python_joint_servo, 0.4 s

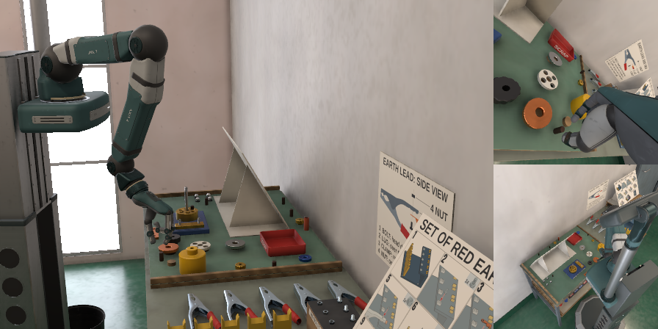R joints 31 74 133 -69 -18, 349 -166 73, -1 -21 -98, 96 -28 5, 12, tips 15 28 124, 15 66 125, 6 44 74. Torso joints 864. Base. Camera 670 -1696 685, -5 97 -25, 100 5 -1
arm.servo_j([0.534, 1.287, 2.330, -1.197, -0.310])
arm.gripper.move(0.012)
arm.move_thumb(0.015, 0.028, 0.124)
arm.move_index(0.015, 0.066, 0.125)
arm.move_middle(0.006, 0.044, 0.074)
torso.move(0.864)
base.move(0.000, 0.000, 0.000)

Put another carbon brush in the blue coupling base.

arm.servo_j([0.542, 1.351, 2.254, -1.185, -0.309])
arm.move_index(0.015, 0.067, 0.125)
arm.move_middle(0.006, 0.043, 0.074)
